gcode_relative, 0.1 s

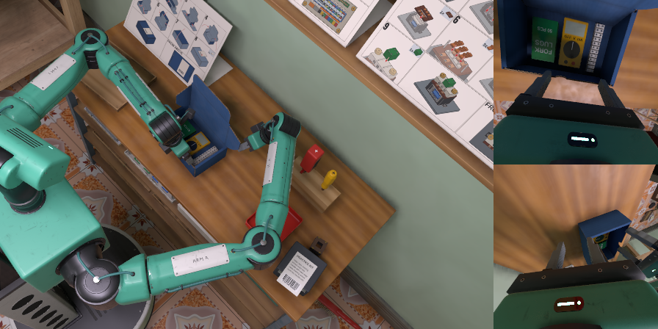R 681 -118 116, -23 40 -89, -97 1 26, 44. L 508 9 83, 26 0 -97, -1 -100 0, 95. Base. Camera 79 -548 1446, 37 25 -89, 75 -65 13

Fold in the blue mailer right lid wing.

T1 G91 G1 X-8.6 Y1.1 Z0.3 A1.2 B0.6 C-0.5 S54.3
T2 G91 G1 X0.0 Y0.0 Z-1.7
